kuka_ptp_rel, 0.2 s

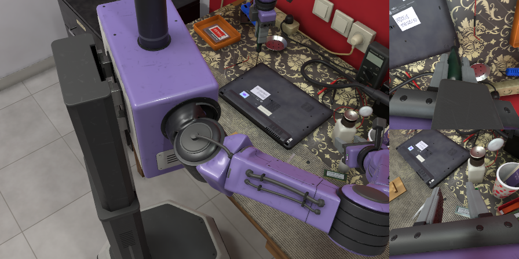R joints 111 57 37 103 4 -35 87, 511 -169 177, 20 79 -58, 97 -24 0, 42. L joints 86 66 81 101 58 94 -1, 497 336 159, 0 0 -100, 14 99 0, 23. Torso joints 786. Base. Camera -107 -685 1096, 21 59 -78, 94 -34 -1

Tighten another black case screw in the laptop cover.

R: PTP_REL {A1 -0.08, A2 -0.01, A3 0.05, A4 -0.10, A5 0.06, A6 -0.09, A7 -0.02}
L: PTP_REL {A1 2.45, A2 -0.21, A3 -2.97, A4 0.08, A5 1.25, A6 -1.17, A7 -24.96}
L: GRIP(0.0)
